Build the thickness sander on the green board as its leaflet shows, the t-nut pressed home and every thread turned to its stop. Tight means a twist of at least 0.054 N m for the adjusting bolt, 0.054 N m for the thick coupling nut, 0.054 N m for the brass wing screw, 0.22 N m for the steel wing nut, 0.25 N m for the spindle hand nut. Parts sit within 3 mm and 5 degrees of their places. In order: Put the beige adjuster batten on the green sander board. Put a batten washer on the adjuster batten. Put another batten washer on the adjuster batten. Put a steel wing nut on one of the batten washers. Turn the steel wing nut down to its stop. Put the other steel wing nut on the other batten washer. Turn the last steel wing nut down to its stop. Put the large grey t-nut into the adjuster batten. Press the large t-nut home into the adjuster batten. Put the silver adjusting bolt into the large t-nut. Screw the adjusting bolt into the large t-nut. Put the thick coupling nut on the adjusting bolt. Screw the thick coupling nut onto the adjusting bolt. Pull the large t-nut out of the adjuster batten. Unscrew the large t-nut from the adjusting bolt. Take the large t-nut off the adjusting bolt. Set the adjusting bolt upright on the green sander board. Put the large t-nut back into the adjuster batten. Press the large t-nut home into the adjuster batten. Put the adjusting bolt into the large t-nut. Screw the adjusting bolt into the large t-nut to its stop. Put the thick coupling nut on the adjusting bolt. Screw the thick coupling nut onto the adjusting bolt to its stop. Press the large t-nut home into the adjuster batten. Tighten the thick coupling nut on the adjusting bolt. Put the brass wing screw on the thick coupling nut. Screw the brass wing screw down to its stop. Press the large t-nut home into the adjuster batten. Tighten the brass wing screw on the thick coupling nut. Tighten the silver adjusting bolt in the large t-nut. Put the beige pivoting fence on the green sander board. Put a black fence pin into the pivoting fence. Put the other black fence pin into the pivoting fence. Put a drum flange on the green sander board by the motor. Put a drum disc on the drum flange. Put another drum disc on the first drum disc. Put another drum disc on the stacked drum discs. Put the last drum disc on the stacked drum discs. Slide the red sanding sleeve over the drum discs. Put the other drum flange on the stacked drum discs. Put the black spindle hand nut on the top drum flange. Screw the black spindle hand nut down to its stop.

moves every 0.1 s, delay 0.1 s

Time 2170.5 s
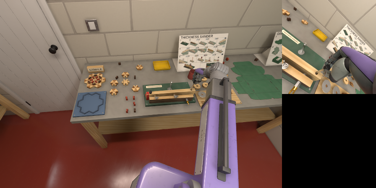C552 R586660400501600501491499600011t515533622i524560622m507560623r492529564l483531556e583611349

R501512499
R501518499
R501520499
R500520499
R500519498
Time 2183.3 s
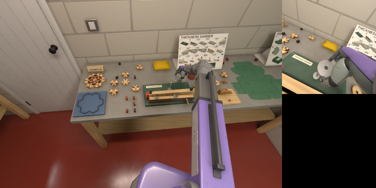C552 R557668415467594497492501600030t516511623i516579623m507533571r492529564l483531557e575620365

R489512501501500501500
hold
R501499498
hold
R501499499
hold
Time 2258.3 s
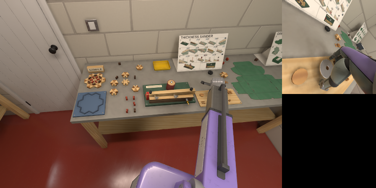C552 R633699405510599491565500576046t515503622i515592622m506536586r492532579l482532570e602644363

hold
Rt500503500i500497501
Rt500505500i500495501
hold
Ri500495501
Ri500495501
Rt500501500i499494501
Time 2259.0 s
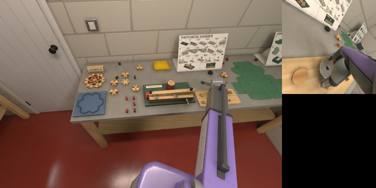C552 R633699405510599491565500576038t515508622i515586623m506536586r492532579l482532570e602644363

Rt500502500
Rt500502500i500497500
Rt500503500
Rt500500499i500503500
Rt501508499i501494500m500500499r500499498l500500499
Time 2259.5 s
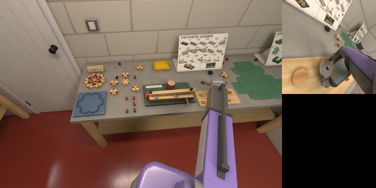C552 R633699405510599491565500576033t515510622i515581623m506536586r492532579l482532570e602644363

Rt501517498i501484500m500498496r500499496l501499496
Rt502524496i502476498
Rm500498496r500499496l502499496
Rm500498496r500499496l502500496
Rm500499496r500499496l501500496
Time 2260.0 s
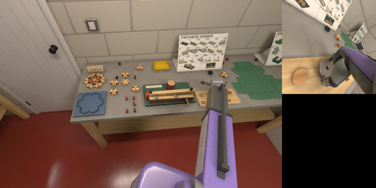C552 R633699405510599491565500576029t515513622i515580623m506534582r492530574l483531565e602644363

Rm501499496r500499496l501499496
Rm501499496r500499496l500499496
Rm500499496r500499496l500500496
R500499499m500499496r500499496
R500496499m500499496r500499496l500500498
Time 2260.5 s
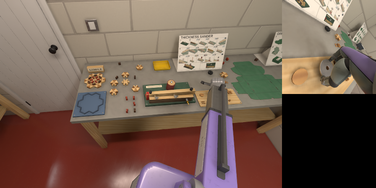C552 R633699405510599491565500576028t515513622i515580623m507532575r492529568l483531559e602644363

R500492499m500500496r500500496
R500485499
R499480499
R494471500m500501498r500500497
R486465501
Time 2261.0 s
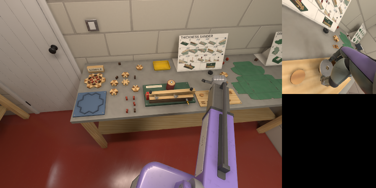C552 R633693405510599491565500576028t515513622i515580623m507532571r492529565l483531557e602640363

R474461502
R465460504
R458463505
R453468506
R450474506
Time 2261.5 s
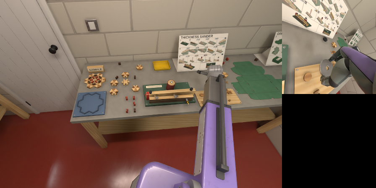C552 R617675407511599491565500576028t515513622i515580623m507533570r492528564l483531557e590625364

R449478507
R447482507
R447485507
R445489507
R445493507
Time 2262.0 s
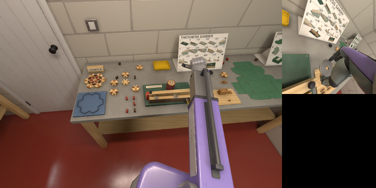C552 R591665411511599491565500576028t515513622i515580623m507533570r492528564l483531557e568616367

R445497507
R445500507
R446506507
R448511506
R458517505
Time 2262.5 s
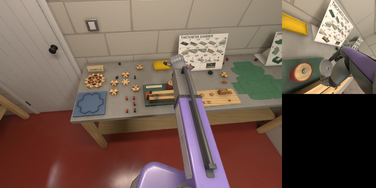C552 R563666415511599491565500576028t515513622i515580623m507533570r492528564l483531557e545615370

R470520503
R485514501
hold
R500500499
hold
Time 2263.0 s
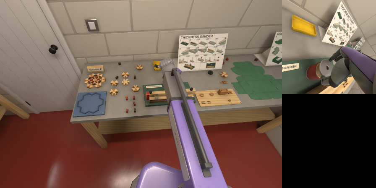C552 R552673416511599491565500576028t515513622i515580623m507533570r492528564l483531557e533621372

R501499499
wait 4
R501501498
R500503497499500500500
R500503498
R500503499
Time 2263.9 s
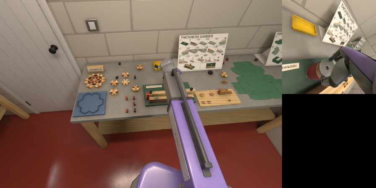C552 R552674416511599490565501576028t515513622i515580623m507533570r492528564l483531557e534622372

R501503499
R501503499
R501503499
R501503499
hold
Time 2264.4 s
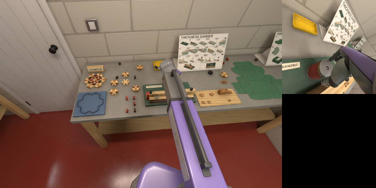C552 R552676416511599490565501576028t515513622i515580623m507533570r492528564l483531557e534624372

hold
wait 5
R501501498
R501503499
R501504499
R501503499
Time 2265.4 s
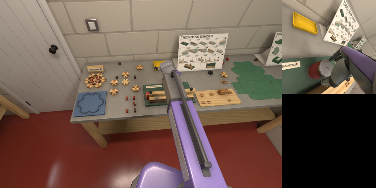C552 R552677416511599490565501576028t515513622i515580623m507533570r492528564l483531557e534625372

R501502499
R501502499
R501501499
Rt500523495
hold
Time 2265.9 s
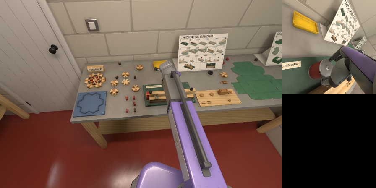C552 R552679416511599490565501576028t515513622i515580623m507533570r492528564l483531557e534626372

hold
R501500499t500512499i501489500r500500499
Rt501500500i500499500r500500501
Rt500499500i500501500r499500500
Rr500500499
Rt500499500r500500499
Ri500501500
Rt500495500i500505500m500500501r500500501
Rt500494499i500507499m500501508r499501506l500499505
Rt500496499m500502509l500501508
Rt499499500m500502509r499502509l500501506
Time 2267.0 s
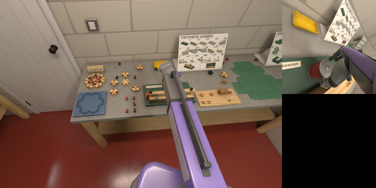C552 R552679416511599490565501576038t516506622i515586623m507533572r492528567l483530558e534626372

Rt499501500m499502508l500502508
Rm499502507r500502504
Rm500501505r500501503l500501502
Rm500501503l500501502
Rr500500501l500501502
